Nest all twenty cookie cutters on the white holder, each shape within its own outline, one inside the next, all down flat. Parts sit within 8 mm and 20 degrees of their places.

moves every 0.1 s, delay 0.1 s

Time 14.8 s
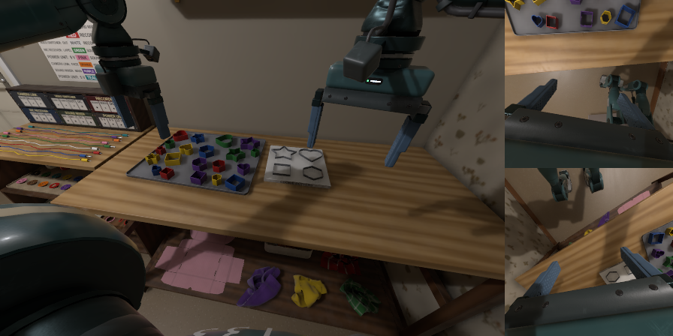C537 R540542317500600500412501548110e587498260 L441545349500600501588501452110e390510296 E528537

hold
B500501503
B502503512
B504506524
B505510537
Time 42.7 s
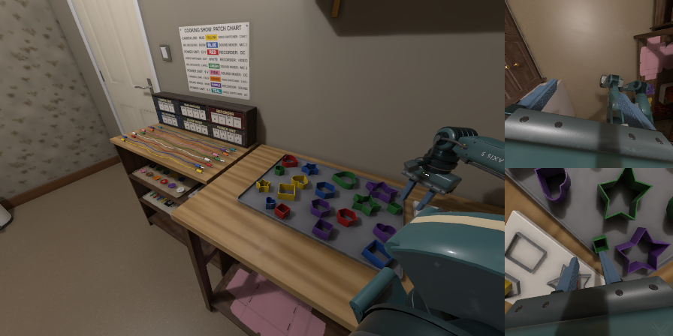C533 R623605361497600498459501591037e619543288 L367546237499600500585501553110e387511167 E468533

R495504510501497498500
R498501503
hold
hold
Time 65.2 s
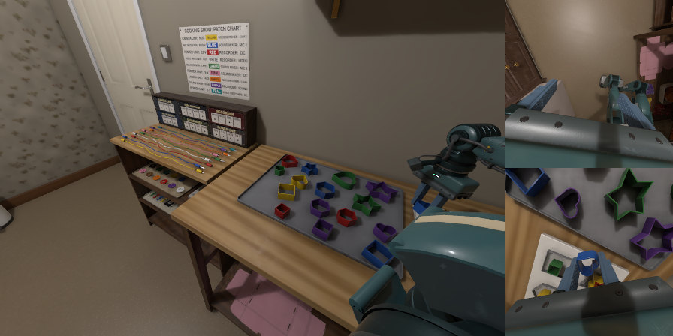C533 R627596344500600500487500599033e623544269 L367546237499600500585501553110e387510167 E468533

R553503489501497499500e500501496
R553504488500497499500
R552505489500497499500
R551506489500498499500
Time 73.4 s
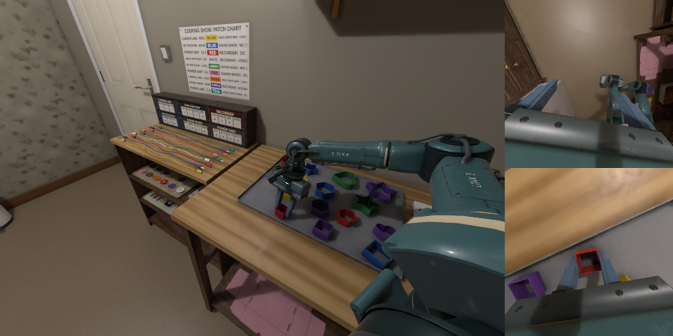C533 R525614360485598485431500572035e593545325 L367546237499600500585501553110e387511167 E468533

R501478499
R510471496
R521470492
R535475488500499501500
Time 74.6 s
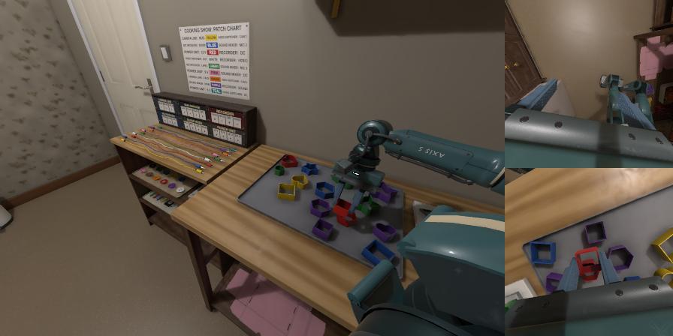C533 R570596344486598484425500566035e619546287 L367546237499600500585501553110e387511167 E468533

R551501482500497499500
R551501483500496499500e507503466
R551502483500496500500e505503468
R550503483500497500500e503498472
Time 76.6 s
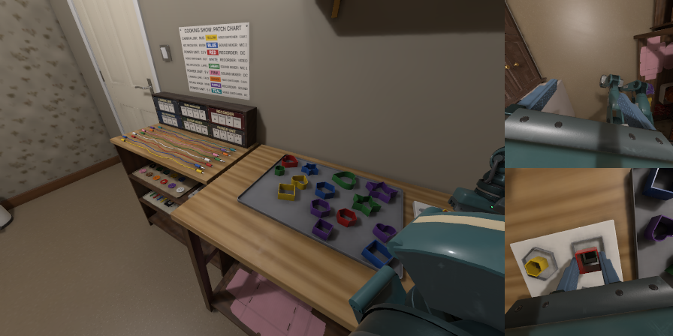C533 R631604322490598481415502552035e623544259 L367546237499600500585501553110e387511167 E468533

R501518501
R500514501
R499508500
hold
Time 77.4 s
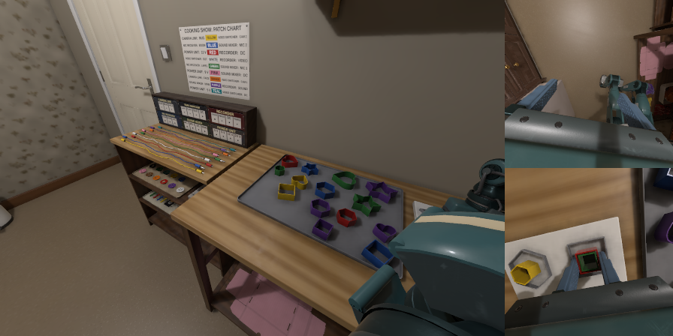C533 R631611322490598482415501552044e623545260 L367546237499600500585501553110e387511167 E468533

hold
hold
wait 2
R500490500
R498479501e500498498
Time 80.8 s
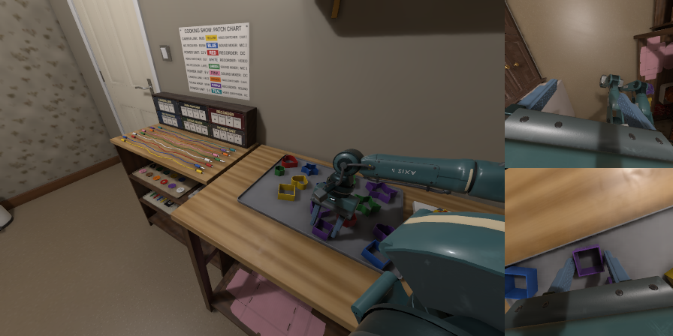C533 R553614342486598484425500566054e614543300 L367546237499600500585501553110e387511167 E468533

hold
R500499500500500499481
hold
hold
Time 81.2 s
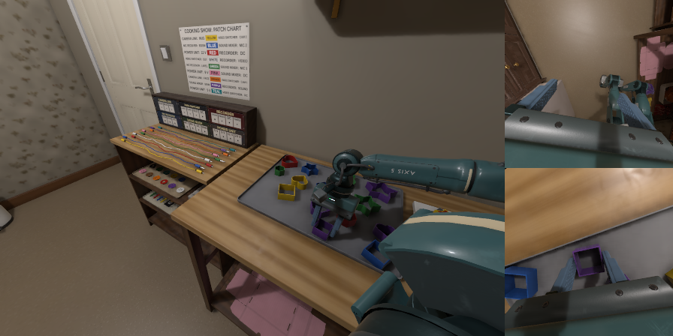C533 R553614342487598484425501566043e614543301 L367546237499600500585501553110e387511167 E468533

hold
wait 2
R500491500
R501480499
R508471498500500501500
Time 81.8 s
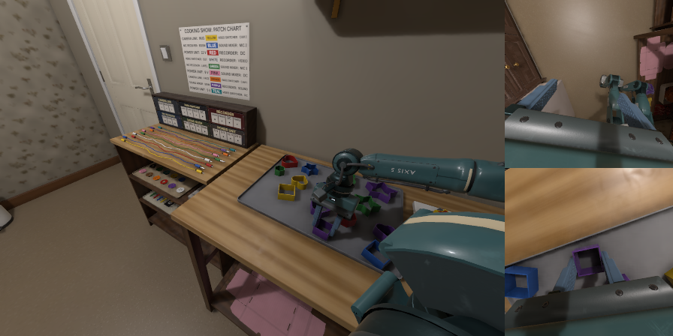C533 R553610341487598484425501566043e614543300 L367546237499600500585501553110e387511167 E468533

R517468496e508502481
R530474493500499500500e511504473
R541482490500498500500e513505466
R546489488500498500500
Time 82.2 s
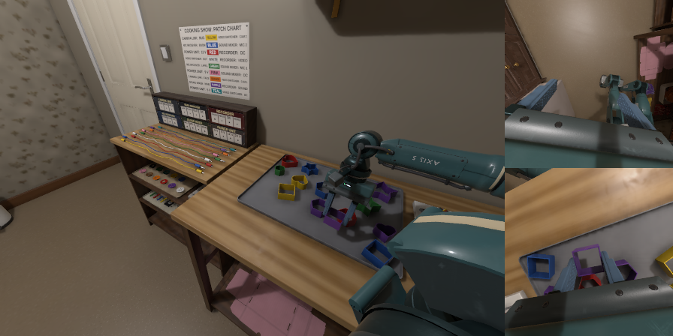C533 R563599339486598485424500565043e619544288 L367546237499600500585501553110e387511167 E468533

R548493488500497500500
R549496488500497500500
R548498489500497500500
R548499489500497499500e503502474
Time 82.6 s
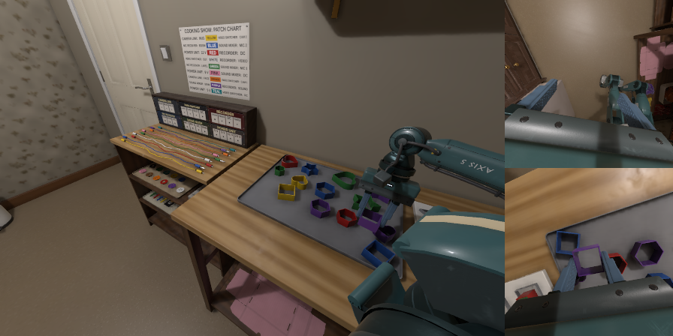C533 R586596333486598484421499561043e622545273 L367546237499600500585501553110e387511167 E468533

R548500489500497499500e502502476
R549501488500497500500e501496479
R549503488500497500500e501489481
R548505488500497499500
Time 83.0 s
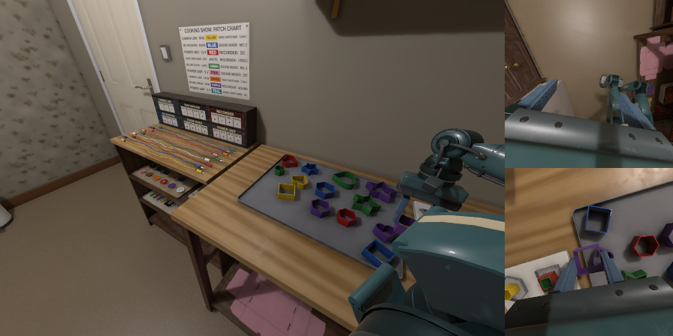C533 R608597328487598483418499558043e623544263 L367546237499600500585501553110e387511167 E468533

R547506489500497499500
R543507490500497499500
R537508491
R529507493500498499500
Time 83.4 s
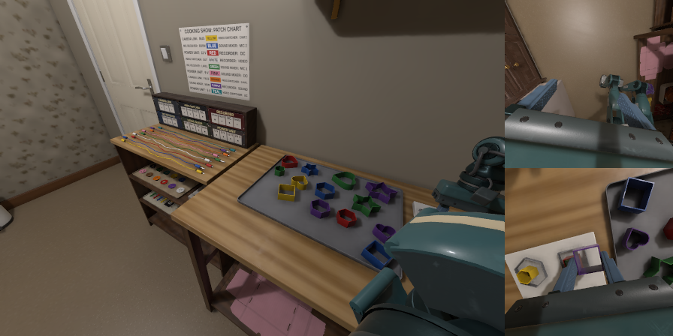C533 R626600323488598483416500555043e623542259 L367547237499600500585501553110e387511167 E468533

R520506495500498500500
R510504498
hold
hold
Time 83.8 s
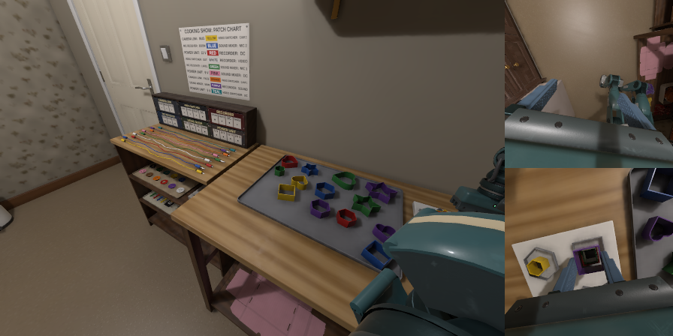C533 R632602322488598482415500553043e623542259 L367547237499600500585501553110e387511167 E468533

hold
R500498501499500499500
R500497501498499499500
R500499501
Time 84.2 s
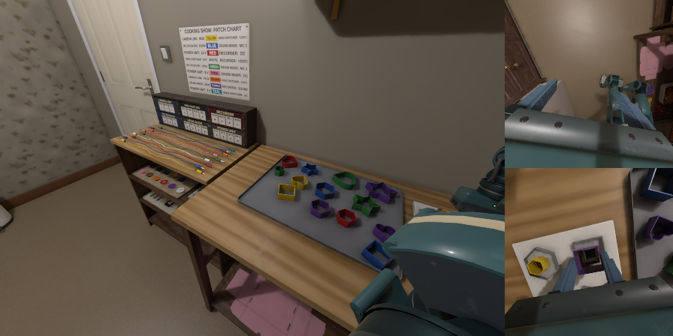C533 R632601322490598481415501552043e623541260 L367547237499600500585501553110e387511167 E468533

R500503500
R500508500e500505499
R499511500e500506499
R500515500e501505501
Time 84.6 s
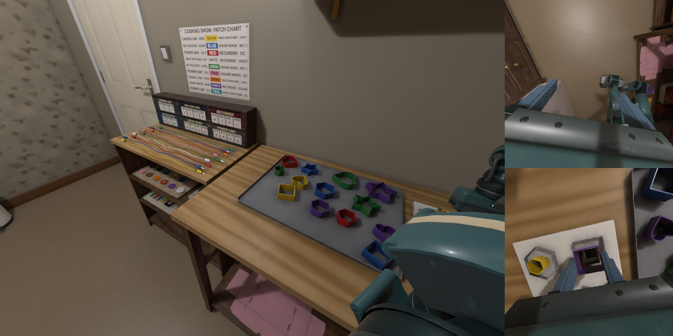C533 R632603322489598481415501552043e623543260 L367546237499600500585501553110e387511167 E468533

R500517501500501500500e499505503
R500514501
R500508500
R500503500
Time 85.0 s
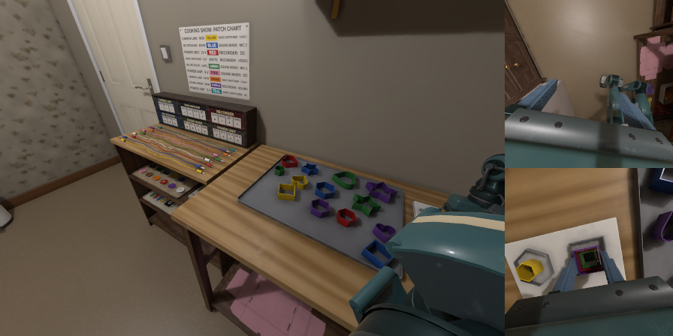C533 R632609323489597480415501553043e623544261 L367546237499600500585501553110e387511167 E468533

R500501500
hold
hold
R500500500500500500510
R500500500500500500509
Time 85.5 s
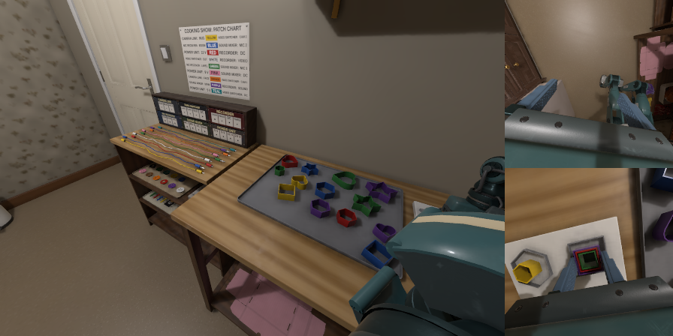C533 R632609323489597481415501553043e623544261 L367546237499600500585501553110e387511167 E468533

hold
hold
hold
hold
R500491500
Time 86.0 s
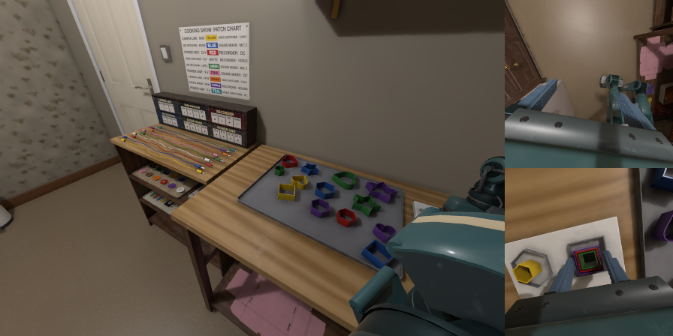C533 R632609323489597481415501553052e623544261 L367546237499600500585501553110e387511167 E468533

R498481501
R487475504
R474476509500501500500
R464485513501506499500e501502504
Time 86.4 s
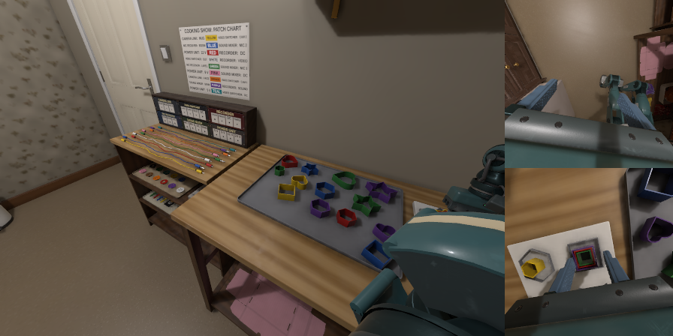C533 R626600325489598481416501554052e623541261 L367546237499600500585501553110e387511167 E468533

R457495516503512498500
R454504518505518496500
R455509518506523494505
R460512516507525494500e500502509
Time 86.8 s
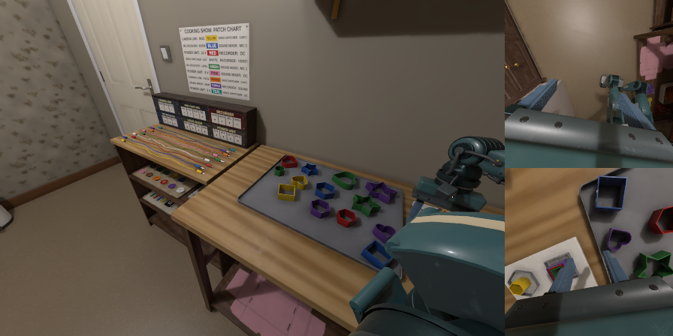C533 R605602333493599492435502576057e623542264 L367547237499600500585501553110e387511167 E468533

R467513514506525494500e501503509
R477513511505521494500e501502510
R484511507503515496500
R492506503502508498500
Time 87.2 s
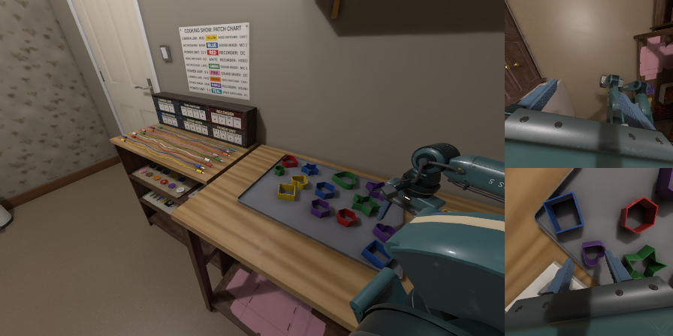C533 R596606337499600499457501590057e623543268 L367546237499600500585501553110e387511167 E468533

hold
hold
hold
hold
hold
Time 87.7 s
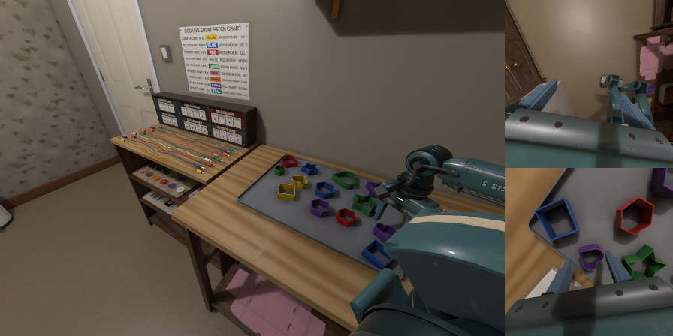C533 R595607337500600500459500591057e623543268 L367546237499600500585501553110e387511167 E468533

R501502503499500500500
R501504506
R501507504
R501510501
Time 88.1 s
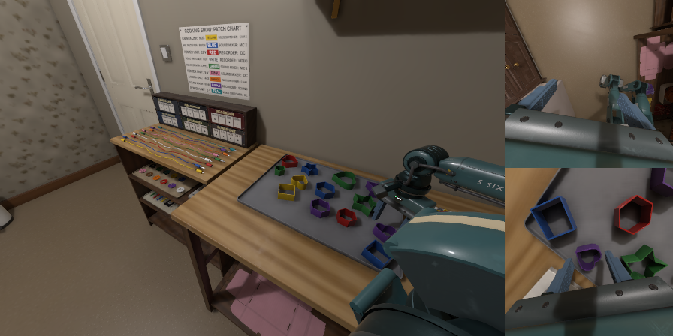C533 R595608339500600499459501591057e623543270 L367546237499600500585501553110e387511167 E468533

R500513500
R500515500
R500511500
R500506500
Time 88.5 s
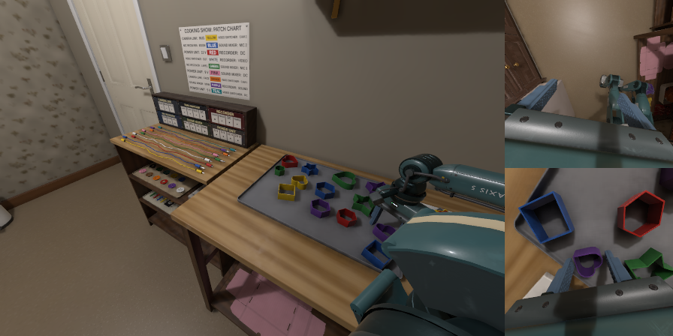C533 R595614339500600499459501591057e623542271 L367546237499600500585501553110e387511167 E468533

hold
hold
R500500500500500500481
hold
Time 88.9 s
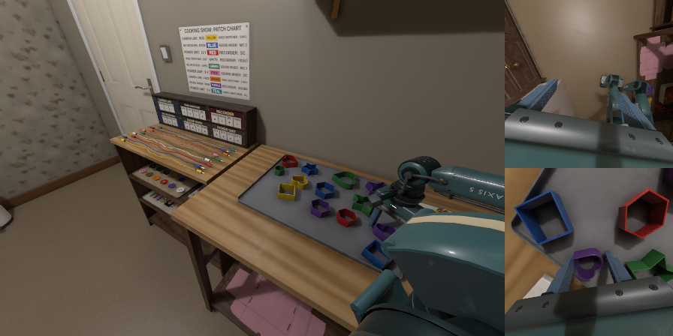C533 R595614339500600499459501591051e623542271 L367546237499600500585501553110e387511167 E468533

hold
hold
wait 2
R500489500500500500490
R502478500e501502494
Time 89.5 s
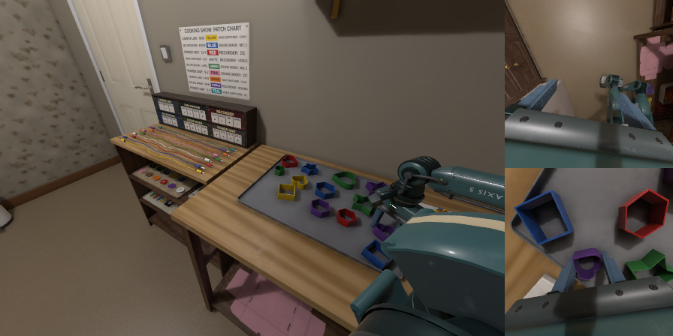C533 R595613339500600499459501591045e623542271 L367546237499600500585501553110e387511167 E468533

R511470499e502503490
R521467499
R536473498
R548482498500502500500
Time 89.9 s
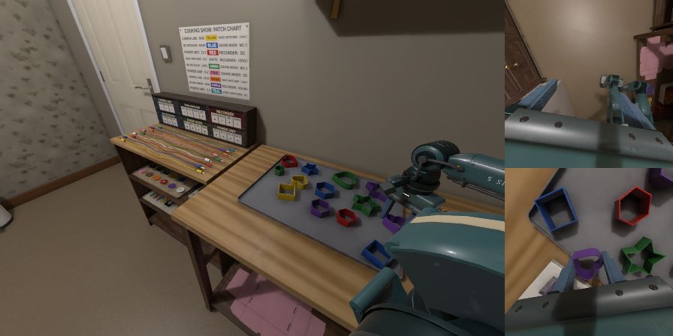C533 R602601338500600499459501591045e623542266 L367546237499600500585501553110e387511167 E468533

R553490497500503500500e501502488
R554494497500504500500
R555496497500504499500
R555498497500504499500
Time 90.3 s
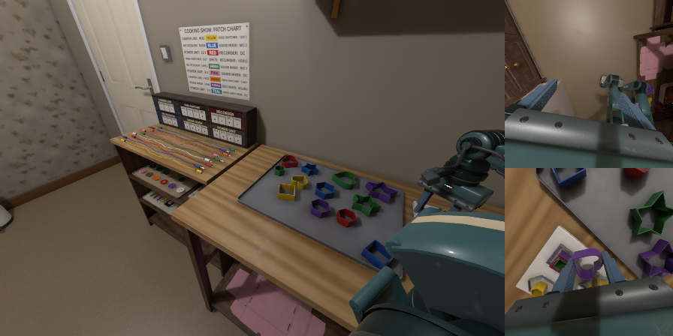C533 R625597337499600499464501593045e623542262 L367546237499600500585501553110e387511167 E468533

R555500498501504499500e500501504
R555502498501504499500e500503510
R554504498500504499500e500502516
R553506498500505499500
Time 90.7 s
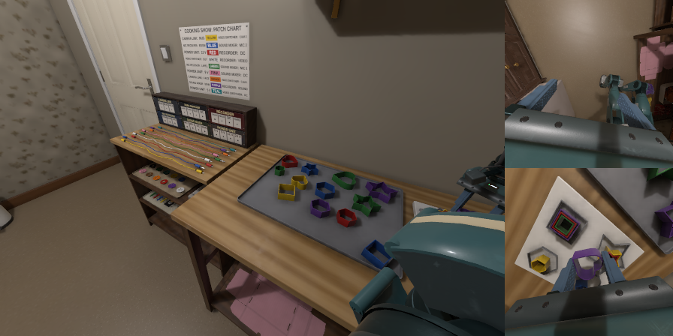C533 R652597335499600499470500595045e623543267 L367546237499600500585501553110e387511167 E468533

R549508498500505499500
R543509498500504498500
R532508499500503498500
R522507500500502499500
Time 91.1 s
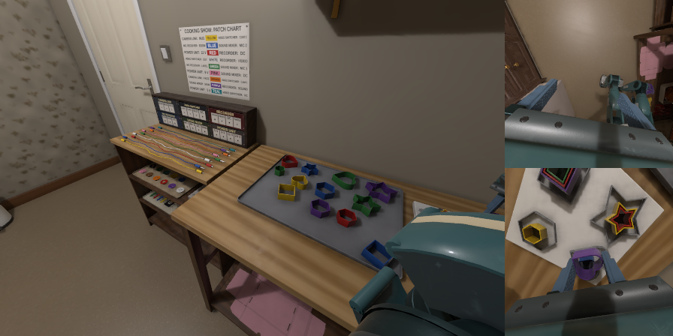C533 R669600334499600499476500597045e622543278 L367546237499600500585501553110e387511167 E468533

R512504500500501499500
hold
hold
hold
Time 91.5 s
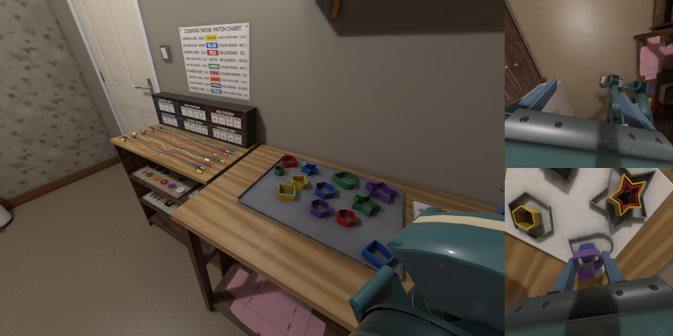C533 R674601334500600500477500597045e621544281 L367546237499600500585501553110e387511167 E468533

R500504501500501500500
R500507501499501500500
R499510501
R499512501
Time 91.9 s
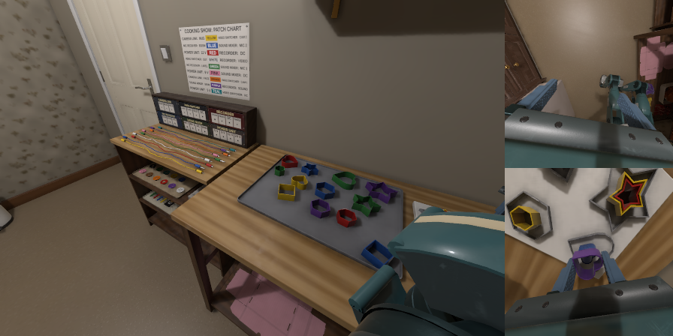C533 R673603334500600499478501598045e621544282 L367546237499600500585501553110e387511167 E468533

R500515501
R500517500
R500514500
R500508500
